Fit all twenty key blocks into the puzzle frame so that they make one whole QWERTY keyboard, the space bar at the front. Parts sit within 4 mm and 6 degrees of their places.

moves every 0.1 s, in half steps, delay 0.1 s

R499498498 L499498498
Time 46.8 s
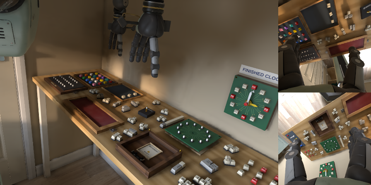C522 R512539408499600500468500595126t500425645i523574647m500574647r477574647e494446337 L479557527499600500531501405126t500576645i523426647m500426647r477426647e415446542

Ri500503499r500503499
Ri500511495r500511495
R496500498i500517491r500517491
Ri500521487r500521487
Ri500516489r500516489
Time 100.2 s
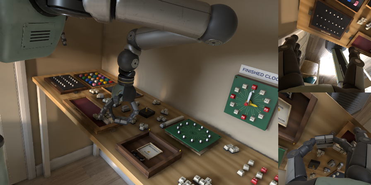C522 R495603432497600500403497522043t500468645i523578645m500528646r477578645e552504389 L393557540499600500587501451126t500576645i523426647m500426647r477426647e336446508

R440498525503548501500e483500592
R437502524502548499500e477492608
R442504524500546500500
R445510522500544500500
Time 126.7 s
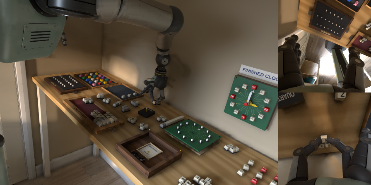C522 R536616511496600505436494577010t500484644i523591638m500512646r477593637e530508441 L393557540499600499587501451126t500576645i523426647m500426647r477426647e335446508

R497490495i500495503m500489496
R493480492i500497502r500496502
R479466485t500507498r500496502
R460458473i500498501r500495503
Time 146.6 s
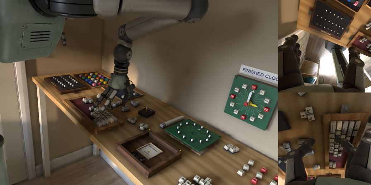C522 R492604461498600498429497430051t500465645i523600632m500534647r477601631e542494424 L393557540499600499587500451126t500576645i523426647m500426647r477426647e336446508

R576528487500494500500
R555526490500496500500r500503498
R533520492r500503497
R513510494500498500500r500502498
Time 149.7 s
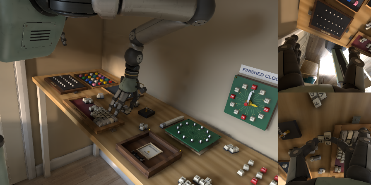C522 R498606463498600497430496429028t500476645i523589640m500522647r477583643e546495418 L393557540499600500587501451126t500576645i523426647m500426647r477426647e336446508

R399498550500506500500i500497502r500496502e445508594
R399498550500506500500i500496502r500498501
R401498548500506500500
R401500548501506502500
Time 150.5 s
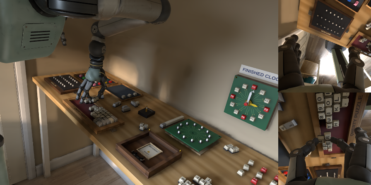C522 R458607483498600497425497434028t500476645i523580644m500522647r477577645e519501452 L392557540499600499587501451126t500576645i523426647m500426647r477426647e336446508

R487502506501500502500i500498501
R497500499
hold
hold
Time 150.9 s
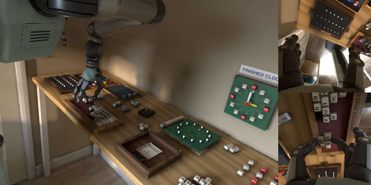C522 R455608485497600497425496434028t500476645i523578645m500522647r477577645e515502455 L393557540499600499587501451126t500576645i523426647m500426647r477426647e336446508

hold
hold
hold
hold
R502498496
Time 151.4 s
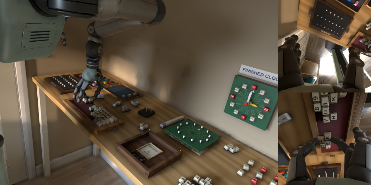C522 R455608485497600497425496434028t500476645i523577645m500522647r477577645e515502455 L392557540499600499587500451126t500576645i523426647m500426647r477426647e336446508

hold
hold
hold
R501502495
R501506495498498501500
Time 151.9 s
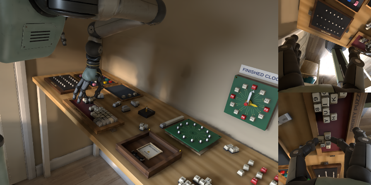C522 R455608485497600498425496434028t500476645i523577645m500522647r477577645e515502455 L392557540499600499587500451126t500576645i523426647m500426647r477426647e336446508

R501514495
R501518495
R500518496e493506504
R501514497
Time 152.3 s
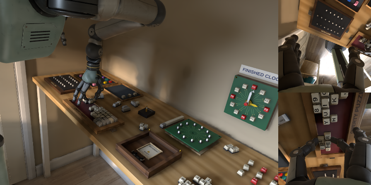C522 R455610484497600497426495433028t500476645i523577645m500522647r477577645e515504455 L392557540499600499587500451126t500576645i523426647m500426647r477426647e336446508

R502510499
R501508497
R499504498
R500502500
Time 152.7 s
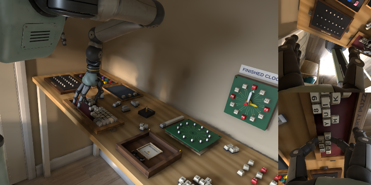C522 R455613484497600497425495434028t500476645i523577645m500522647r477577645e514505455 L392557540499600499587500451126t500576645i523426647m500426647r477426647e336446508

hold
hold
Rt500506499m500489497
Rt500502499m500496499
Rt500499500m500501500
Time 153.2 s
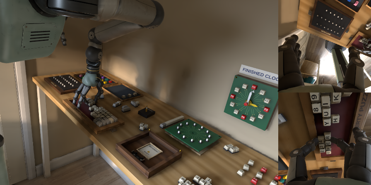C522 R455614484497600497425495433030t500475645i523577645m500522647r477577645e514505456 L392557540499600499587500451126t500576645i523426647m500426647r477426647e336446508

hold
Rt500499500m500501500
R501498497t500499500m500501500
R501490497t500497500m500503500
R502480496t500496500m500504500
R512468493t500497500i500508496r500508496
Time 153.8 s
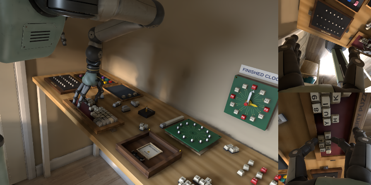C522 R455612484497600497425496433035t500473645i523577645m500525647r477577645e514505455 L392557540499600499587500451126t500576645i523426647m500426647r477426647e336446508

R527460486501502502500i500514492r500516491
R551460476504504502500i500517490r500517490
R574468467504506502500i500513491r500516490
R590482459505506504500i500511492r500510492
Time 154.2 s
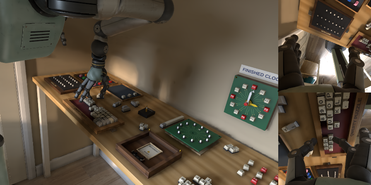C522 R463605481496600498424496435039t500471645i523592637m500528647r477593637e522500450 L392557541499600499587500451126t500576645i523426647m500426647r477426647e336446508

R601492455505506504500i500508493r500507494
R605498453505506504500i500506495e574488399
R605498453505506504500r500503498e565486395
R606498452505506504500e558492388
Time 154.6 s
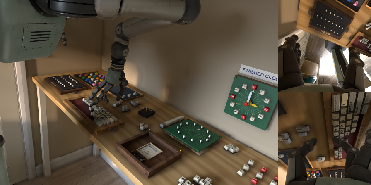C522 R486603472493600503421496438040t500471645i523601630m500528647r477601630e539497431 L393557540499600499587500451126t500576645i523426647m500426647r477426647e336446508

R606500452505506504500e549496384
R606500455505508504500e540496385
R605498453505508504500e527496390
R605498453507506503500e517496394
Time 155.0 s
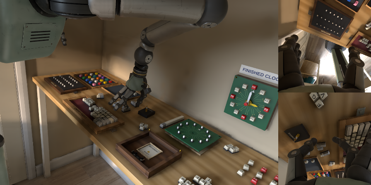C522 R509603463490599507418495442040t500471645i523602629m500528647r477603629e550495405 L393557540499600499587501451126t500576645i523426647m500426647r477426647e336446508

R606498455507506503500
R601500455505506504500
R606500455507508503500
R604498456507508503500
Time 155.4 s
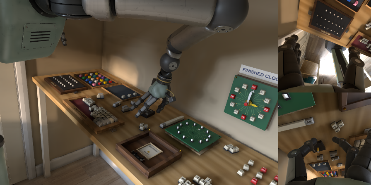C522 R533603454487598512416495446040t500471645i523602629m500528647r477603629e552495382 L393557540499600499587501451126t500576645i523426647m500426647r477426647e336446508

R604498456507506503500
R604498456507506503500
R602500457505506501500e497500472
R602498457505506501500
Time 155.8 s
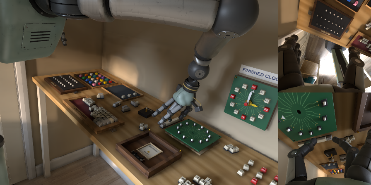C522 R556603444485597518413496450040t500471645i523602629m500528647r477603629e551497368 L393557540499600500587501451126t500576645i523426647m500426647r477426647e336446508

R606498455507508503500
R601498455507508503500
R601500455505506501500
R604504456505506501500
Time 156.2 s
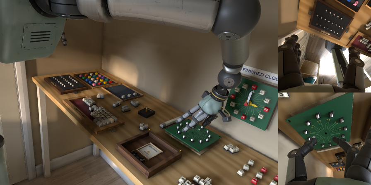C522 R580603435483596523411496455040t500471645i523602629m500528647r477603629e550497365 L393557540499600500587501451126t500576645i523426647m500426647r477426647e336446508

R601510458505508501500
R593518460505508501500
R579524464504506500500
R555524476
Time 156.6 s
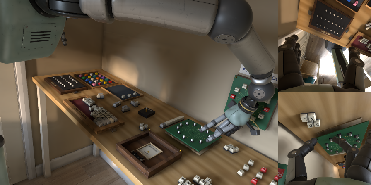C522 R601607427482594528409495459040t500471645i523602629m500528647r477603629e552500374 L393557540499600500587501451126t500576645i523426647m500426647r477426647e336446508

R533518485502502499500
R515508493
hold
hold
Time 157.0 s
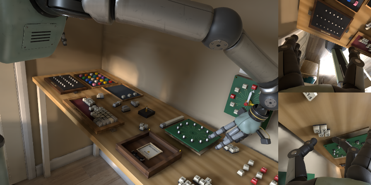C522 R608611424482594530409496459040t500471645i523602629m500528647r477603629e552506382 L393557540499600500587501451126t500576645i523426647m500426647r477426647e336446508

hold
hold
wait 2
R495496499
R493496500
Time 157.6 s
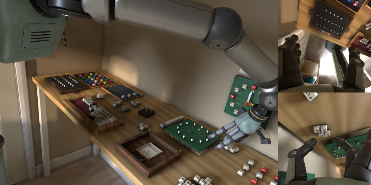C522 R608610424483594530409496460040t500471645i523602629m500528647r477603629e552506382 L393557540499600500587501451126t500576645i523426647m500426647r477426647e336446508

hold
hold
hold
R497508499
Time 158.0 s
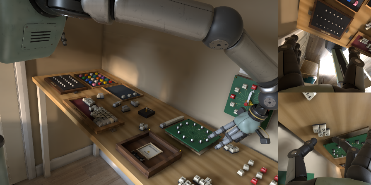C522 R607610424483594530409496460040t500471645i523602629m500528647r477603629e552505381 L393557540499600500587501451126t500576645i523426647m500426647r477426647e336446508

R498518501
R498524501
R497524499502502499500
R497514499
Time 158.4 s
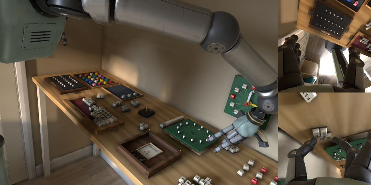C522 R607615425483594530409496460040t500470645i523602629m500528647r477603629e552508384 L393557540499600500587501451126t500576645i523426647m500426647r477426647e336446508

hold
hold
hold
Rt500502500m500498500
Rt500505500m500494500
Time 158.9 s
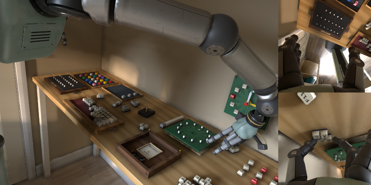C522 R607616424483594531408497461040t500471645i523602629m500528647r477603629e551509383 L393557540499600500587501451126t500576645i523426647m500426647r477426647e336446508

hold
Rt500505500m500494500
Rt500502500m500499499
R497496499t500503499i500499501m500494498r500499501
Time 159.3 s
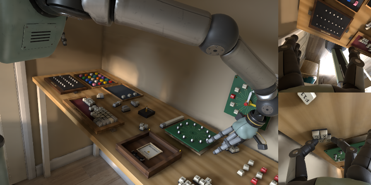C522 R607616424483594530408497461032t500474645i523602629m500524647r477603629e551509383 L393557540499600500587501451126t500576645i523426647m500426647r477426647e336446508

R496488500t500506498i500496503m500489496r500496503
R494480501t500508497i500494505m500486495r500493506
R481468504500502500500i500494505m500487496r500494505
R464458510500508500500t500508498i500494505r500494505
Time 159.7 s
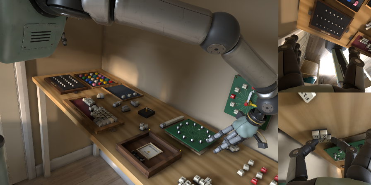C522 R607614425483594530408497460029t500475645i523599632m500522646r477599632e552508382 L393557540499600500587501451126t500576645i523426647m500426647r477426647e336446508

R442458516500512500500i500493505r500494505
R422462526500516500500i500493504r500493505
R408476533500520500500i500493504
R397488539500522500500i500493504
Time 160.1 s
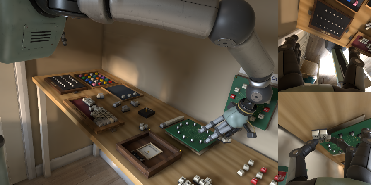C522 R596606428487594531405497469029t500475645i523591638m500522646r477592638e550501366 L393557540499600500587501451126t500576645i523426647m500426647r477426647e336446508

R393496539501522502500i500494504r500497502
R393498539501522502500i500494503
R391498540501522502500i500494503
R392498538500522500500i500494503
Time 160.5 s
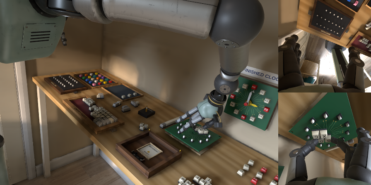C522 R574605437492594533401497486029t500475645i523583642m500522646r477588641e547500355 L393557540499600499587501451126t500576645i523426647m500426647r477426647e336446508

R392498538500524500500
R396498537501524502500
R395498538503522501500e512500528
R396498537503522501500
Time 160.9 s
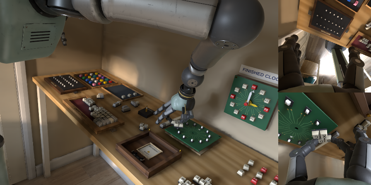C522 R551605445498594534400497504029t500475645i523578645m500522646r477587641e547500354 L393557540499600500587501451126t500576645i523426647m500426647r477426647e336446508

R393496539500522500500
R395500535500522500500
R396498537501522502500
R396498537501524502500e514510611
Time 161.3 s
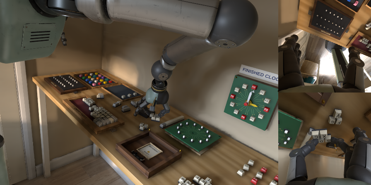C522 R528605453504594534402497520029t500475645i523578645m500522646r477587641e550502366 L393557540499600500587501451126t500576645i523426647m500426647r477426647e336446508

R395498538500524500500e509510635
R396498540500524500500
R396498540500524500500
R396498537500524500500
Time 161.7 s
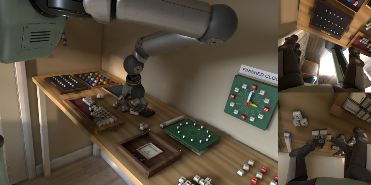C522 R505605461509594533407496537029t500475645i523577645m500522646r477587641e551505393 L393557540499600500587501451126t500576645i523426647m500426647r477426647e336446508

R396498537500524500500
R395498538500524500500e411512673
R392498542502524499500e387484676
R394498541502524499500e367458663
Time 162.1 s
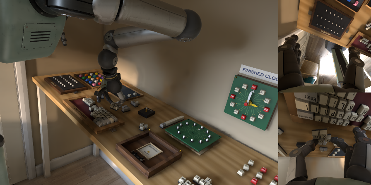C522 R483605469515594530415496553029t500475645i523577645m500522646r477587641e538509430 L393557540499600500587501451126t500576645i523426647m500426647r477426647e336446508

R395500538500524500500e353450636
R395502535501524502500e350448607
R408504530501522502500e368458575
R424508525501518502500e387468552
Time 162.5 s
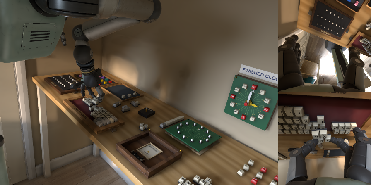C522 R460606478521594528426497567029t500475645i523577645m500522646r477587641e507499460 L392557541499600499587501451126t500576645i523426647m500426647r477426647e336446508

R448510518501512502500e419478533
R468508510500508500500e453496515
R486506504e479504508
hold
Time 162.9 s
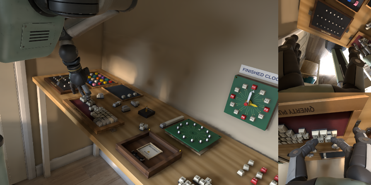C522 R447608482524594525433497575029t500475645i523577645m500522646r477587641e488495468 L392557540499600500587500451126t500576645i523426647m500426647r477426647e336446508

hold
hold
R498498497
hold
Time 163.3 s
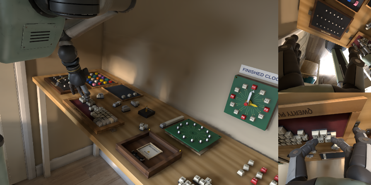C522 R447608483524594525434497575029t500475645i523577645m500522646r477587641e487495468 L393557540499600499587501451126t500576645i523426647m500426647r477426647e336446508

hold
hold
R502500496
R504500495t500509497m500488497
hold
